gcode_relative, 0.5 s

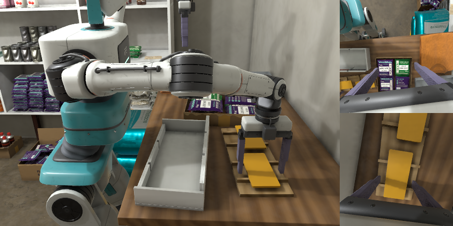R 555 -173 41, -1 0 -100, 100 -1 -1, 112. L 346 386 328, 0 0 -100, 0 100 0, 128. Base. Camera 307 -918 560, -2 91 -40, 100 1 -3

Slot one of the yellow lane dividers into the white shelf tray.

T1 G91 G1 X0.0 Y-0.1 Z-9.8 A0.0 B-0.3 C-0.5 S72.0
